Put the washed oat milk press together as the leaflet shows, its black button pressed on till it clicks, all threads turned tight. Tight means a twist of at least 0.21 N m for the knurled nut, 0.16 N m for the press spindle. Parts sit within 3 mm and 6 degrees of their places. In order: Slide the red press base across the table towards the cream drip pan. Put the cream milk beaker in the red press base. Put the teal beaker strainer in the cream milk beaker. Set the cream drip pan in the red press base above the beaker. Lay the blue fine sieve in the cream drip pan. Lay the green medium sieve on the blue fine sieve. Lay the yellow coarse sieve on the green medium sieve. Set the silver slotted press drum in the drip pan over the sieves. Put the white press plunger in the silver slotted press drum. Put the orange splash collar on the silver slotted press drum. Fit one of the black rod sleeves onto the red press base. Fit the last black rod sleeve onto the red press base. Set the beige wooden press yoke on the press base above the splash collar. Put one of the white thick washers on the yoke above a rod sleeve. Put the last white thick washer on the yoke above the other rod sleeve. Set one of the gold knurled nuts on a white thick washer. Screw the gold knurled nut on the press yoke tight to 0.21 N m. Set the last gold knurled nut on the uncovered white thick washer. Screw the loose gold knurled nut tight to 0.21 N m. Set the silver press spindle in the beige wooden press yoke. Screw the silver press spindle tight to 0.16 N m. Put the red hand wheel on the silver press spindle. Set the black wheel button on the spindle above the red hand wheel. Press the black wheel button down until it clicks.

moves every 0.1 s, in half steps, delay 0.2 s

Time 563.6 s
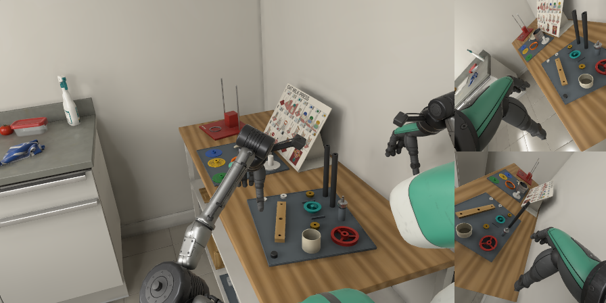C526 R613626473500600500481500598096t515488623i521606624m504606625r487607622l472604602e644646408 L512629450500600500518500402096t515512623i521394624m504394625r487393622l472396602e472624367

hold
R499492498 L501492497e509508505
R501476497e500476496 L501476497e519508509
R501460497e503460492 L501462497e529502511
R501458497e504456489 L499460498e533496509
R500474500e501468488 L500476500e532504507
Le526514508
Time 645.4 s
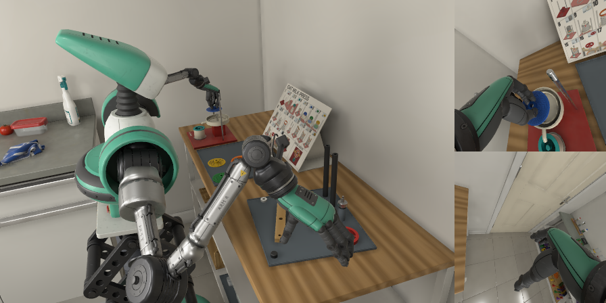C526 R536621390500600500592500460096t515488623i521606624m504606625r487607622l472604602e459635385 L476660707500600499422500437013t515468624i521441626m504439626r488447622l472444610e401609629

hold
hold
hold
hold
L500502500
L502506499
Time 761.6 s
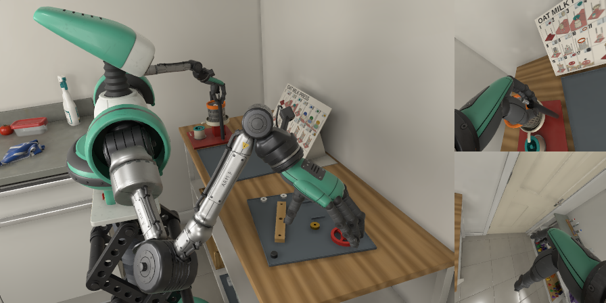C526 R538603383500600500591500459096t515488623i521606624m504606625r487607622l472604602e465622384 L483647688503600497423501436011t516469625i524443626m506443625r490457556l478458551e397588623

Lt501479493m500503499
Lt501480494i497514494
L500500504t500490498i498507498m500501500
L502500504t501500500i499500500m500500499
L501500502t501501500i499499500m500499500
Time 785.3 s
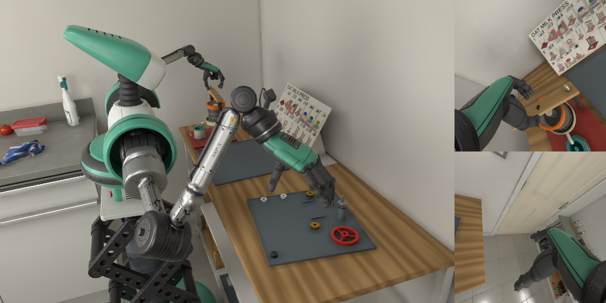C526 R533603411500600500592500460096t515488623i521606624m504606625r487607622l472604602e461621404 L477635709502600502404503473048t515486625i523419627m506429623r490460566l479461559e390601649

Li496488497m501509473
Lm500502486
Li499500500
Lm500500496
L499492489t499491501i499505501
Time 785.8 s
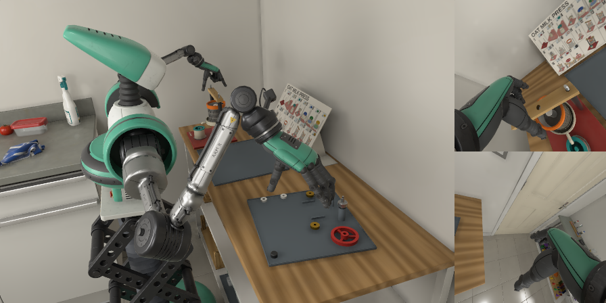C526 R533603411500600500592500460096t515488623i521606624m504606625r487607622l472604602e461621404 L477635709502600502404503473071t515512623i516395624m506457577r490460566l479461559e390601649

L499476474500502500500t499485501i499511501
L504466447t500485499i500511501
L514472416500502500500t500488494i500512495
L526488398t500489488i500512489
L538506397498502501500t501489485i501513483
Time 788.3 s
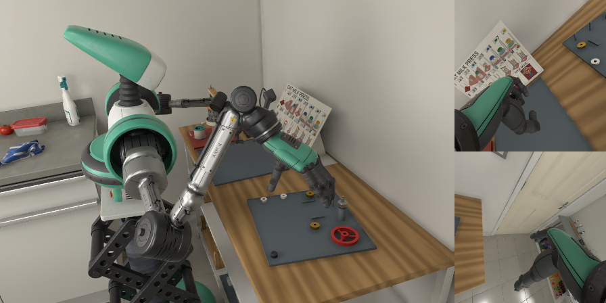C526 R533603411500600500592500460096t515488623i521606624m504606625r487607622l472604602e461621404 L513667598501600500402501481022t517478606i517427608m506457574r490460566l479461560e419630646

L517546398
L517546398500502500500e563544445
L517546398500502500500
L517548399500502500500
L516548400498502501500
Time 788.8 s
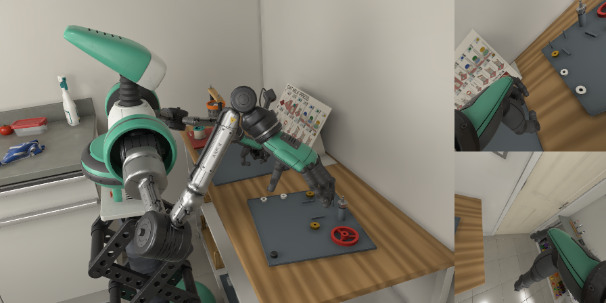C526 R533603411500600500592500460096t515488623i521606624m504606625r487607622l472604602e461621404 L518679572500600501402500483022t517478606i517427608m506457574r490460566l479461560e436645633

L514548406
L510542422500502500500
L507534444
L504520470
L501510488
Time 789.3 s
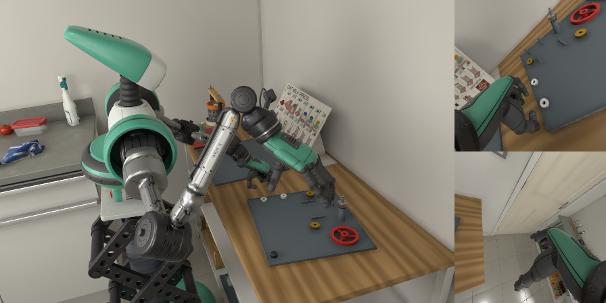C526 R533603411500600500592500460096t515488623i521606624m504606625r487607622l472604602e461621404 L521691549499600501401500484022t517478606i517427608m506457574r490460566l479461560e448654616

hold
hold
hold
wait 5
L501516502e498498505
L503532503
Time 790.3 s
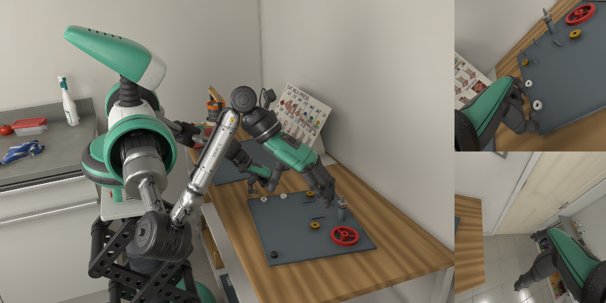C526 R533603411500600500592500460096t515488623i521606624m504606625r487607622l472604602e461621404 L522693546500600500401500484022t517478606i517427608m506457574r490460566l479461560e449656613

L503540503
L502538499
L502528499
L500518500
L498510501
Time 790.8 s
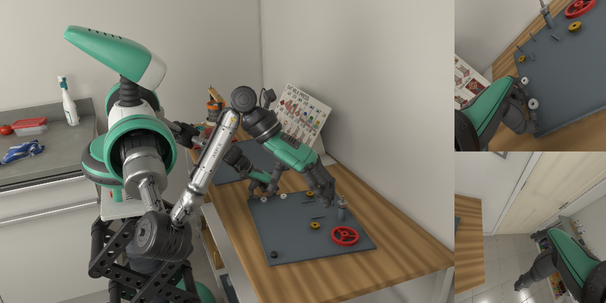C526 R533603411500600500592500460096t515488623i521606624m504606625r487607622l472604602e461621404 L522700547500600500401500484022t517478606i517427608m506457574r490460566l479461560e448657613

hold
L498502501
hold
Lt500497500i500502501
Lt501492500i501508501
L498500501500500500500t501489500i501511501
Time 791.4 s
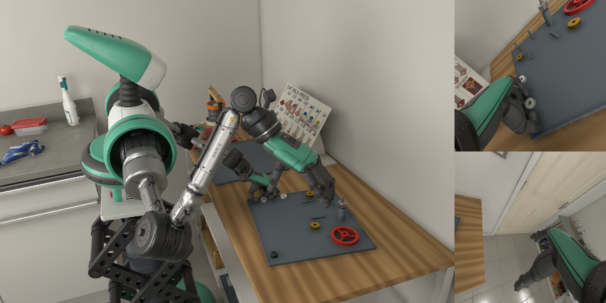C526 R533603411500600500592500460096t515488623i521606624m504606625r487607622l472604602e461621404 L522702547500600500401500485022t517478606i517427607m506457574r490460566l479461560e447657613

L498500501t501490500i502512500
Li500505500
Lt499505500i500501499
Lt499504498i500503497m500500498r500500498l500500498
Lt500501498i501505497m500500497r500500497
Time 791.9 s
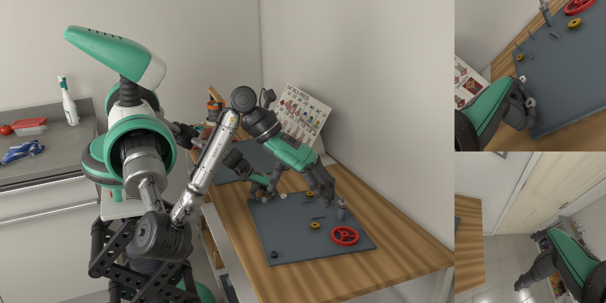C526 R533603411500600500592500460096t515488623i521606624m504606625r487607622l472604602e461621404 L522702547500600500401500484009t517469607i517435609m506457574r490460566l479461560e447657613

Lm500500497l501500497
Lt501496499i501505499m500500497r500500497l501499497
Lt500496499i501505499m500500497r500500497
L500496500i501506499m500500497l500500498
L499490503t500496499i501507498m500500497r500500497l500500498
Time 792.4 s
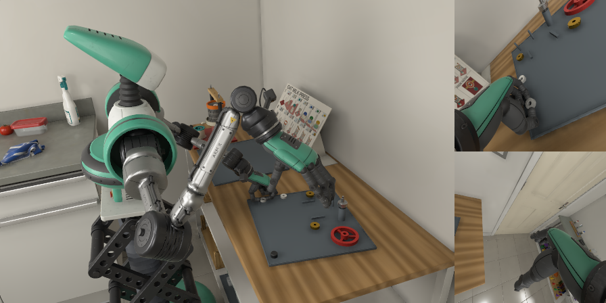C526 R533603411500600500592500460096t515488623i521606624m504606625r487607622l472604602e461621404 L522702547500600500401500484010t518472606i518437607m506457570r490460562l479460556e447657613

L499476516m500500497l500500498
L495462533500498500500m500500497r500499497l500499498
L493450561500496500500
L488446585500494500500t499497498m500499497r500499498l500499498e473468561
L485444597500492500500e466462569
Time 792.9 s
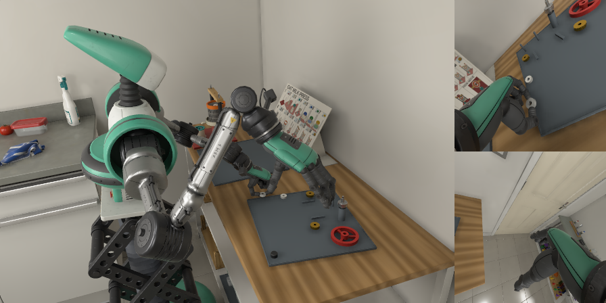C526 R533603411500600500592500460096t515488623i521606624m504606625r487607622l472604602e461621404 L522696551500600500401500484009t518471607i518437608m506457565r490459559l479460553e446656615

L484444600500492500500e459460565
L486444599500492500500m500499499r500499499l500499499e455460560
L486446599500492500500e453456557
L483448598501492502500
L484448600501490502500r499499499
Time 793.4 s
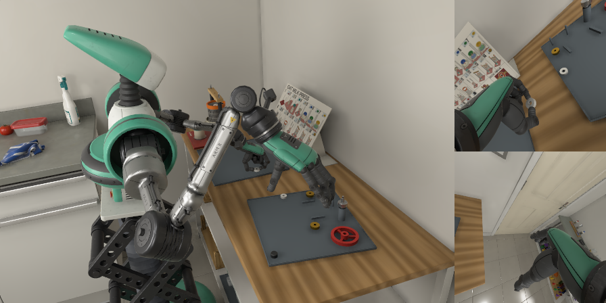C526 R533603411500600500592500460096t515488623i521606624m504606625r487607622l472604602e461621404 L518682576501600500403501477010t518471607i518437608m506455563r490458557l478458551e437647632

L484448600500492500500
L483448598500492500500
L482448599500492500500
L483448601500492500500
L483448601500492500500
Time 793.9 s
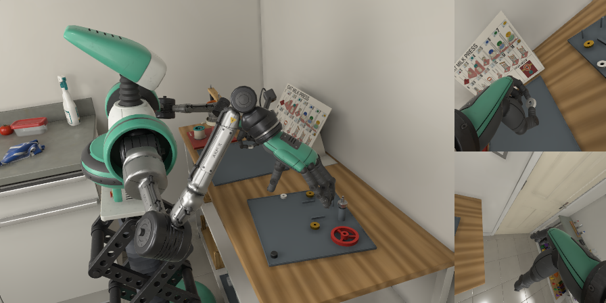C526 R533603411500600500592500460096t515488623i521606624m504606625r487607622l472604602e461621404 L514669601500600500405500470010t518471607i518437608m506455562r490457556l478458551e423635644

L482448599500492500500
L480450600501492502500
L479450598501492502500
L477450599500490500500
L477450599500490500500
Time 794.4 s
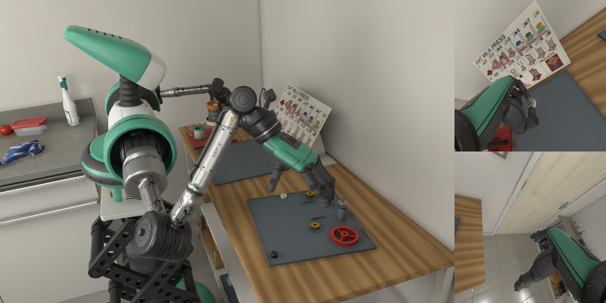C526 R533603411500600500592500460096t515488623i521606624m504606625r487607622l472604602e461621404 L509656627500600500407500463010t518471607i518437608m506455562r490457556l478458551e409621650

L475452599500492500500
L475452599500492500500
L474452600500492500500
L471454599500492500500
L471456599500492500500
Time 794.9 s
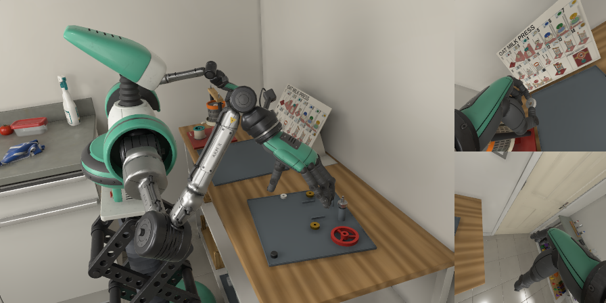C526 R533603411500600500592500460096t515488623i521606624m504606625r487607622l472604602e461621404 L503644653500600500410500456010t518471607i518437608m506455562r490457556l478458551e398608651

L469460600500492500500
L466462599500492500500
L463466601502492499500
L461470602502492499500
L459474603500492500500t499498499i502508496
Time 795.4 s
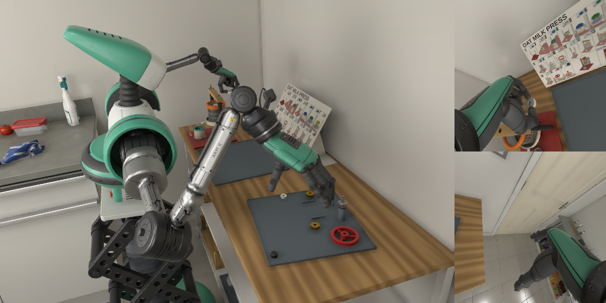C526 R533603411500600500592500460096t515488623i521606624m504606625r487607622l472604602e461621404 L495634679500600499414500449010t518471607i518437608m506455562r490457556l478458551e393603650

L459482603500492500500
L457488602500490500500
L455492602503490501500
L454498601503492501500
L455504598500492500500e545518506
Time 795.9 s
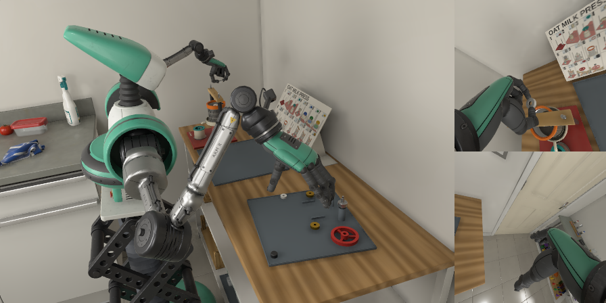C526 R533603411500600500592500460096t515488623i521606624m504606625r487607622l472604602e461621404 L485628706500600499418500443010t517471607i519437608m506455562r490457556l478458551e395604651

L456510591500492500500
L463514577503494501500
L470518560501496502500
L481518540500496500500
L489516525
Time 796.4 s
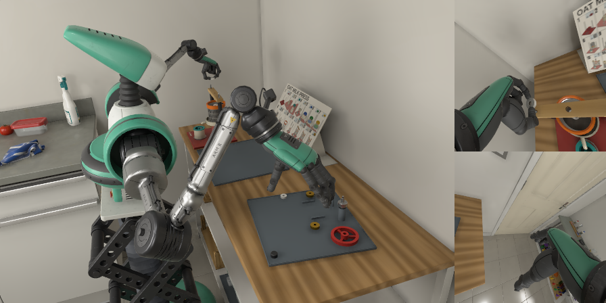C526 R533603411500600500592500460096t515488623i521606624m504606625r487607622l472604602e461621404 L474630729500600499421500438010t517471607i519437608m506455562r490457556l478458551e406609652

L494510511
L497502503503500501500
hold
hold
hold
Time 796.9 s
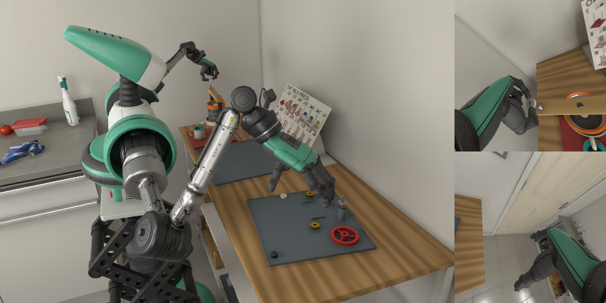C526 R533603411500600500592500460096t515488623i521606624m504606625r487607622l472604602e461621404 L472633733500600500422500437010t517471607i519437608m506455562r490457556l478458551e410609651

hold
L500502500503500503500
L498506496508500503500
L497508495509500505500
L497506495508500503500
L500506496505500502500
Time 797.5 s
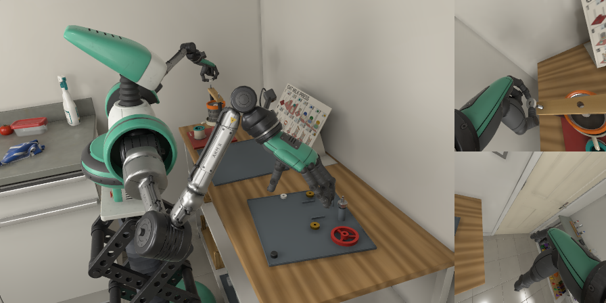C526 R533603411500600500592500460096t515488623i521606624m504606625r487607622l472604602e461621404 L471634733498600503422501437010t517471607i519437608m506455562r490457556l478458551e408609652

L501508497505500502500
L501510497
L500508500503500501500
L500508500
L498510501
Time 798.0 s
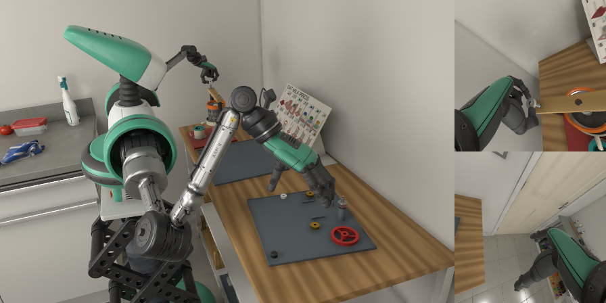C526 R533603411500600500592500460096t515488623i521606624m504606625r487607622l472604602e461621404 L471636732496600508422502437010t517471607i519437608m506455562r490457556l478458551e403609651

L498512501
L500510500
L500512500
L500514500
L501514502
